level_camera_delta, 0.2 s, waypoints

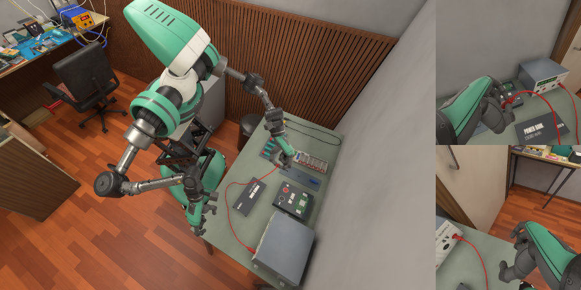R -42 811 197, 49 87 -3, -51 26 -82, 37, tips 15 11 114, 15 83 114, 6 44 74, -10 40 66, -22 39 59. L 238 771 409, -30 82 -49, -82 4 57, 1, tips 17 -35 106, 19 -58 108, 6 -45 63, -10 -43 56, -22 -42 50. Base. Camera 945, -1 83 56, 100 2 0

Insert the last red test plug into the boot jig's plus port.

R500500500500500500499t500500500i500500500m500500500r500499500l500500499 L524517482485498512499t501490495i502511493m500500501r500500500l500500500 B500500500
